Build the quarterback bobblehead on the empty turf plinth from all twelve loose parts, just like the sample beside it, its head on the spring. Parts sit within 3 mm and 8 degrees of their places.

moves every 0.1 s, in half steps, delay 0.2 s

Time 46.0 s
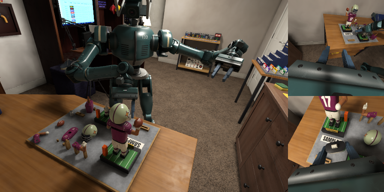C531 R488600374504576435400501495057e417581433 L589562403441554439428500570040e619566504

R446472545502538499500e478450491
R445476546500538500500e479450493
R445484546501538502500e479452495
R450498543503534501500e485458496
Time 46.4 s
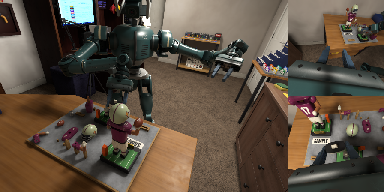C531 R476594384487576436402502522057e411571431 L589562403441554439428500570040e619566504

R469512527503522501500e486468498
R486524512e493480499
R498522501500502500500e499484498
R502514499e499486498
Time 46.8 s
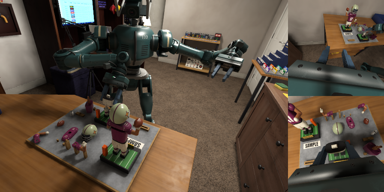C531 R468595391474576440409501540057e407562431 L589562403441554439428500570040e619567504

R500506500e497486499
R500504500e497484499
Re497486499
Re504486498
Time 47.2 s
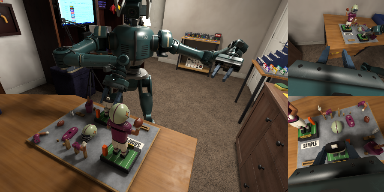C531 R468597391474576440409501541057e407559430 L589562403441554439428500570040e619567503

hold
hold
hold
R500504500e502492499
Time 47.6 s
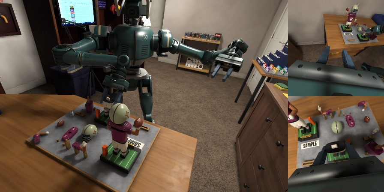C531 R468598391474576440409501541057e407557430 L589562403441554439428500570040e619566504

R500508500e502492499
R500510500e502492499
R500510500e502490499
R500510500e502492499
R500512500
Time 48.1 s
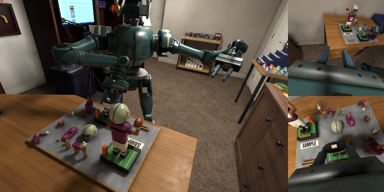C531 R468599391474576440409501541057e407555430 L589562403441554439428500570040e619566504

R500510500
R500508500
R500506500
hold
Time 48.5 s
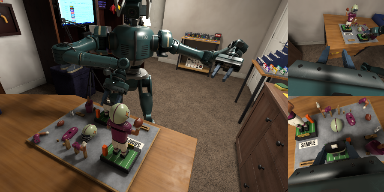C531 R468601390474576440409501541057e407555430 L589562403441554439428500570040e619567504

R500502500
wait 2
R500502500500502500513
hold
R500500500500500500500
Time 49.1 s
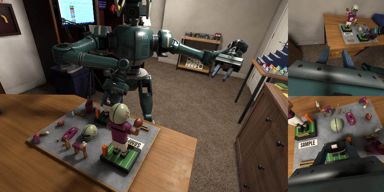C531 R468602390474576440409501541057e407555430 L589562403441554439428500570040e619567504

hold
hold
hold
R505488509
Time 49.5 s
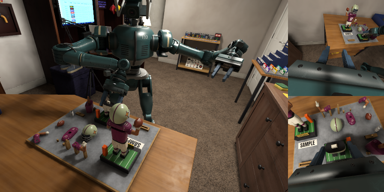C531 R468602390474576440409501541070e407555430 L589562403441554439428500570040e619567504

R507476519500498500500e505474497
R508468525502488499500e491462500
R504468525502476499500e475464508 Le501496502
R493478521504468498500
R483488515504464500504
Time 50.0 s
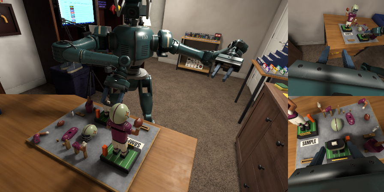C531 R469598394476576440407501538070e407551430 L589562403441554439428500570040e619567504

R479492511504464500500
R478496509504464498500
R475498508504462498500
R475498508502462499500
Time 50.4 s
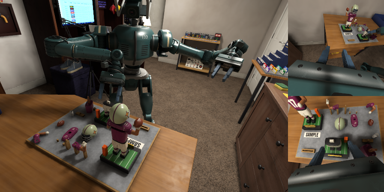C531 R467595397491577437401500514074e396548434 L589562403441554439428500570040e619566504

R475498508503462501500
R475500508503464501500
R473502509504464500500
R473504509504462500500
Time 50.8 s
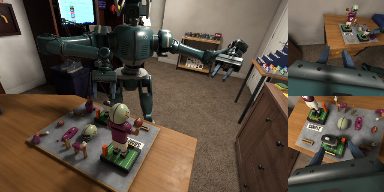C531 R462594399508579439401500487074e382548444 L589562403441554439428500570040e619566504

R473504509504462503500
R473504509504462503500
R473504509504462503500
R473504509503462501500
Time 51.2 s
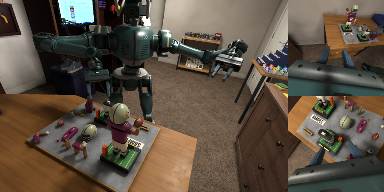C531 R456595401523580445408500461074e371549455 L589562403441554439428500570040e619566504

R472504512503464501500
R472506512502464504500
R472506512502462504500
R473506509502462504500
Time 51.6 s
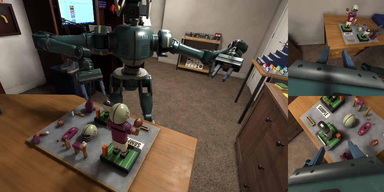C531 R450596403536582455422500438074e364550465 L589562403441554439428500570040e619566504

R471506510502462504500
R471508510502462504500
R472508512502462504500
R472508512502462504500
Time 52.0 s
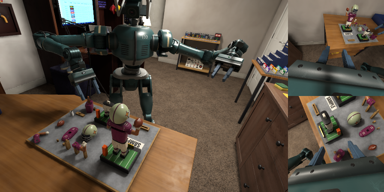C531 R445597405545583467441499419074e361550471 L589562403441554439428500570040e619566504

R472510512502462504500
R471512513502462504500
R472516512500462504500
R476520510500462504500
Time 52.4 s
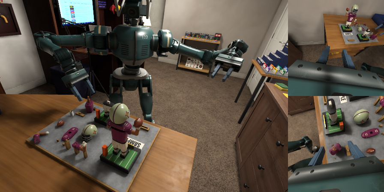C531 R439598407550584481465499406074e360551474 L589562403441554439428500570040e619566504

R487526509500462504500e505498484
R497530508500466504500e509500478
R504526504499478503500e506500481
R505518502
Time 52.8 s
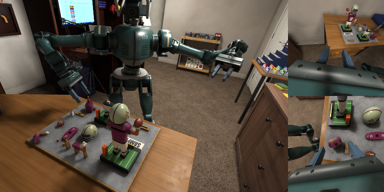C531 R434602409551586495491499400074e360551473 L589562403441554439428500570040e619566504

R504508498
hold
hold
hold
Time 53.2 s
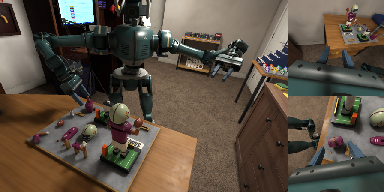C531 R435606410550586499501499400074e361551470 L589562403441554439428500570040e619566504

R512518501500492500500
R521534501502484499500
R522540500
R518532500500496500500
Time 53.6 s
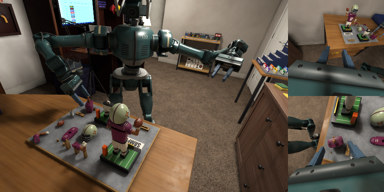C531 R436608410550586500503499400074e362552469 L589562403441554439428500570040e619566504

R512522501
R510514502
R504508500
hold
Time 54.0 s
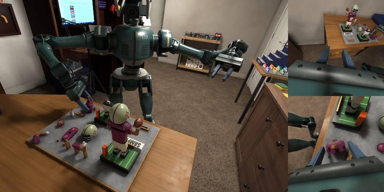C531 R440615410551586504508499400074e364553465 L589562403441554439428500570040e619566504

hold
R500500500500500500460
R500500500500500500460
R500500500500500500460
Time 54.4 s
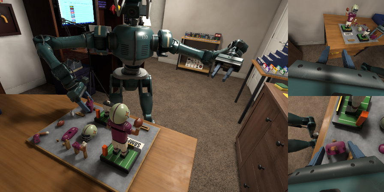C531 R441616410551586504508499400074e364554465 L589562403441554439428500570040e619566504

R500500500500500500460
R500500500500500500460
R500500500500500500490
R500500500500500500490
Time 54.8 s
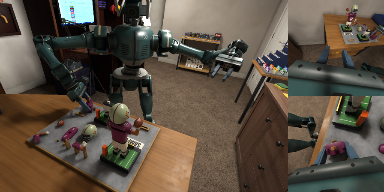C531 R441616410551586504508499400054e364554465 L589562403441554439428500570040e619566504

R500500500500500500490
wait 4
R500492500
R500482500500502500500
R504468498500516500500
R506460495500530500500
R509456491499536498500
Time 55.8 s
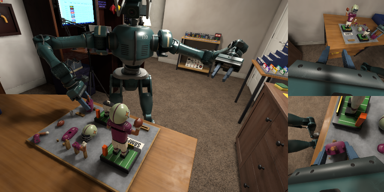C531 R441613410550586503507499400054e364553465 L589562403441554439428500570040e619566504

R510458488499538498500
R512460487500538500500
R512460489500538500500
R512460489500538500500
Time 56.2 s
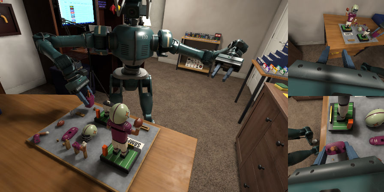C531 R442605408550586489481499402054e362552468 L589562403441554439428500570040e619566504

R512460489500538500500
R514460488502538499500e505482493
R514462488502538499500
R513462487500538500500
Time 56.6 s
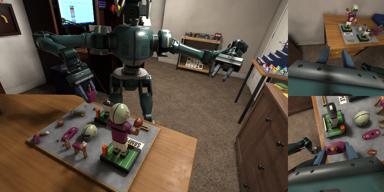C531 R445597406545586477455499411054e362550468 L589562403441554439428500570040e619566504

R514462488500538500500
R514460488500538500500
R512460489499540498500
R512462489499538498500
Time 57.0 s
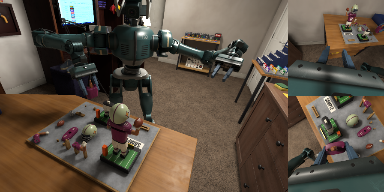C531 R448589404537586466432500426054e364546465 L589562403441554439428500570040e619566504

R514462488500538500500
R516464487500538500500
R518464487500538500500
R518466487500538500500
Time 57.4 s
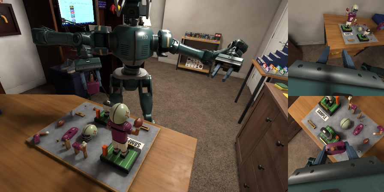C531 R450581401526586457415500448054e368543460 L589562403441554439428500570040e619566504

R521468487500538500500e541466461
R524474486500540500500e545466460
R528480484500538500500e551468459
R531490482500538500500
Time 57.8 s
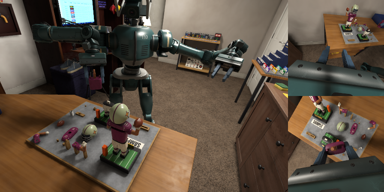C531 R454574399513586451404500473054e375537452 L589562403441554439428500570040e619566504

R531498482500538500500
R531508482500538500500
R529514483500538500500
R529518483499538498500
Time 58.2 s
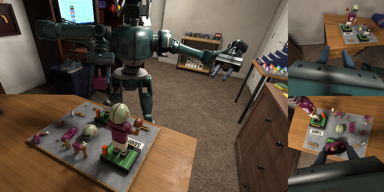C531 R461573395500586450400500500054e386532443 L589562403441554439428500570040e619566504

R529522486499538498500
R523528488500538500500
R516532492500536500500
R509532495500522500500
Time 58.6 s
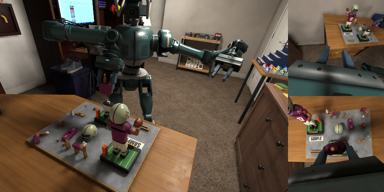C531 R467577392487587452404501528054e398531436 L589562403441554439428500570040e619566504

R502530499
R498522501
R500512500e500498500
R502504499500500500500
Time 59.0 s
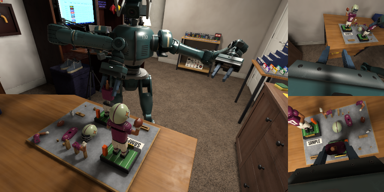C531 R468584391480587454409500540054e405533432 L589562403441554439428500570040e619566504

R501502502
hold
hold
hold
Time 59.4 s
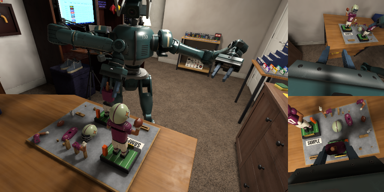C531 R468585391480587454409500540054e405533432 L589562403441554439428500570040e619566504

R500504500
R499510498500502500500
R499512498
R500510500
R501510502
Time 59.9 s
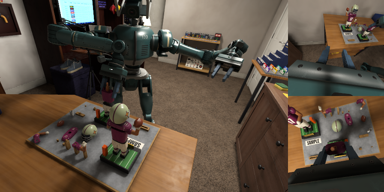C531 R468586391480587454409500541054e405534432 L589562403441554439428500570040e619566504

R501512502
R500510500
R500508500
R500504500
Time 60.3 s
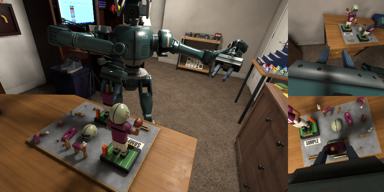C531 R468588391480587454409500541054e405535432 L589562403441554439428500570040e619566504

R500502500
R500502500
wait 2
R500502500502500499513
hold
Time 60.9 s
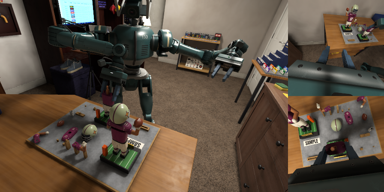C531 R468589391480587454409500541054e405536432 L589562403441554439428500570040e619566504

R500502500
hold
hold
hold
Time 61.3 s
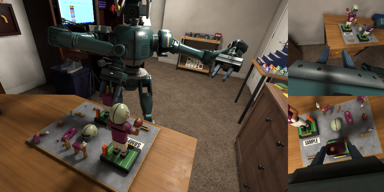C531 R468590391480587455409500541067e405536432 L589562403441554439428500570040e619566504

R504486507
R507470514
R511448521500498500500
R509436522500494500500
R500440504498480501500
R488454481496468502471
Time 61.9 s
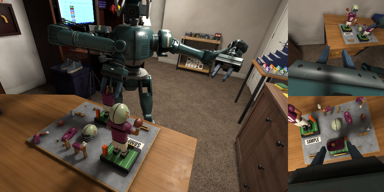C531 R469584394480587455409500541067e406533432 L589562403441554439428500570040e619566504

R478472462496462502500
R471484452496462500500
R468492449496462500500
R465496448494460501500
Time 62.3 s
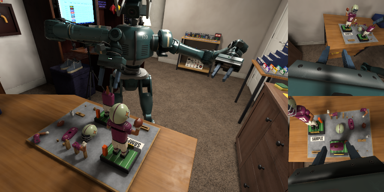C531 R468574391489586450402500522056e400530435 L589562403441554439428500570040e619566504

R466500450494460501500
R468500449496460500500
R468498449495460498500
R469498451495460498500
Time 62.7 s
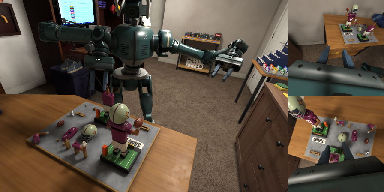C531 R461573381503584446400500494038e390534440 L589562403441554439428500570040e619566504

R467498452495462498500
R469500451496462500500
R469500451495460498500
R468500454495460498500
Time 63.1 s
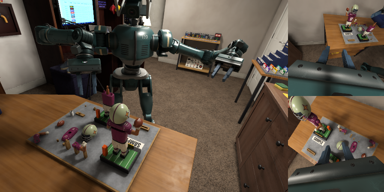C531 R454572370520582446406501467038e383538444 L589562403441554439428500570040e619566504

R468500454495460498500
R468502454495460498500
R468506454496460497500
R469512457496460497500
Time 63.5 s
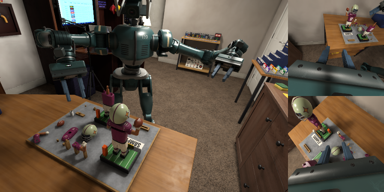C531 R448572360535580451419501442038e381542445 L589562403441554439428500570040e619566504

R471524461496460497500
R476534465495460498500
R483548475496462497500
R491560487496464497500
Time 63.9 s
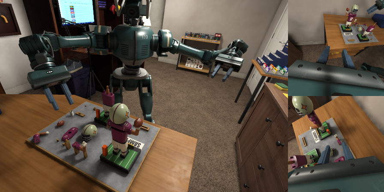C531 R442575351550578462439501421038e386546441 L589562403441554439428500570040e619566504

R499582494497478499500
R506596495
R514584493
R518560491500500500500
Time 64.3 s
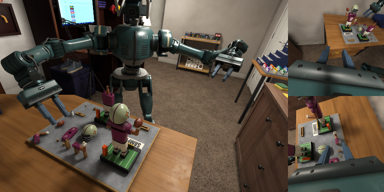C531 R440587347560575473459500409038e393553436 L589562403441554439428500570040e619566504

R516534492
R511518495
R505506497
R502502499
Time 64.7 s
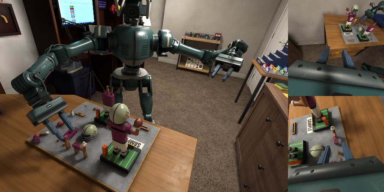C531 R443601346560575474459500409038e396559435 L589562403441554439428500570040e619566504

hold
R502500499
hold
hold
R512514496
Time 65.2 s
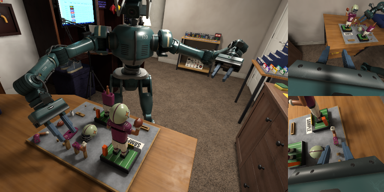C531 R444602345560575473459500409038e397559434 L589562403441554439428500570040e619566504

R524528490
R529534487
R523528488
R515520495
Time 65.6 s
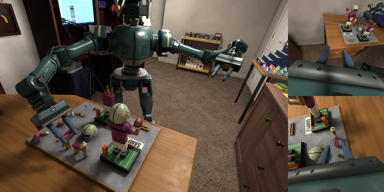C531 R446605344560575473459501409038e400561433 L589562403441554439428500570040e619566504

R509514495
hold
R502502499
hold
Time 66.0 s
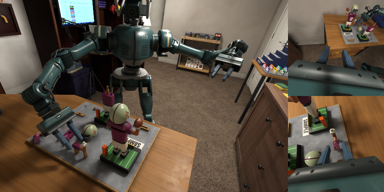C531 R450609343560575473459501409038e404563432 L589562403441554439428500570040e619566504

R500500500500500500462
hold
hold
hold
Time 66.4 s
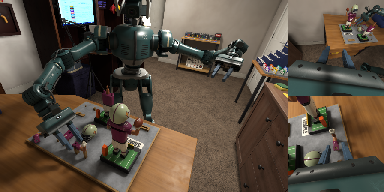C531 R450610342560575473459501409031e405563432 L589562403441554439428500570040e619566504

hold
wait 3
R500492500
R500480500
R501464506
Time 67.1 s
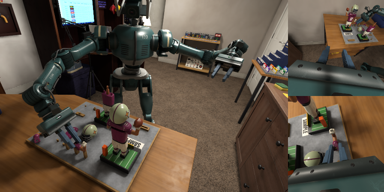C531 R450609342560575473459501409017e405563431 L589562403441554439428500570040e619566504

R507452514
R517440534e450468516
R531434556
R539438572
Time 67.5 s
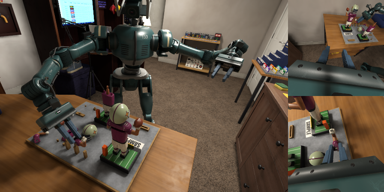C531 R451603344560575473459500409017e402560432 L589562403441554439428500570040e619566504

R543442577
R543446577
R544446579
R544446579
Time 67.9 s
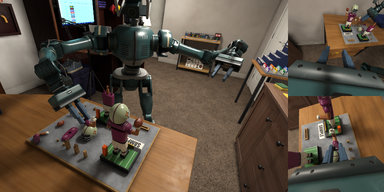C531 R458590357559576473459500409017e389553439 L589562403441554439428500570040e619566504

R544448579
R544450579
R541452578
R538466571
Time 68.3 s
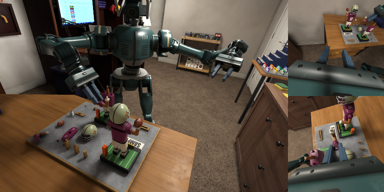C531 R466579374559576473459500409017e382548443 L589562403441554439428500570040e619566504

R531486556e493484508
R519508533
R508520512
R502524499
